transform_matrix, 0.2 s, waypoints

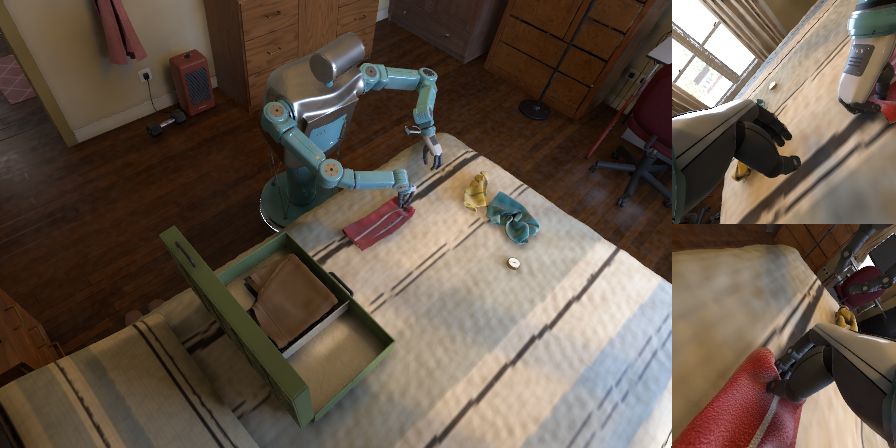R 579 121 17, 8 -8 -99, -3 100 -8, 7, tips 15 23 125, 22 44 124, 5 46 125. L 551 279 134, 8 0 -100, -99 6 -8, 27, tips 15 -26 124, 21 -68 125, 4 -68 125. Base. Camera 1247 -972 1409, -43 44 -79, 64 76 7
right matrix: -0.997 -0.033 0.076 0.579 -0.039 0.996 -0.079 0.121 -0.073 -0.082 -0.994 0.017; gripper: 0.007; thumb: 0.015 0.023 0.125; index: 0.022 0.044 0.124; middle: 0.005 0.046 0.125
left matrix: -0.061 -0.995 0.081 0.551 -0.998 0.062 0.004 0.279 -0.009 -0.081 -0.997 0.134; gripper: 0.027; thumb: 0.015 -0.026 0.124; index: 0.021 -0.068 0.125; middle: 0.004 -0.068 0.125
base: 0.000 0.000 0.000

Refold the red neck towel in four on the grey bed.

right matrix: -0.997 -0.034 0.069 0.579 -0.037 0.998 -0.052 0.119 -0.067 -0.055 -0.996 0.021; gripper: 0.000; thumb: 0.017 0.047 0.119; index: 0.020 0.036 0.119; middle: 0.005 0.041 0.122
left matrix: -0.074 -0.994 0.085 0.551 -0.997 0.075 0.000 0.275 -0.006 -0.084 -0.996 0.134; thumb: 0.015 -0.025 0.124; index: 0.021 -0.068 0.126; middle: 0.004 -0.068 0.126
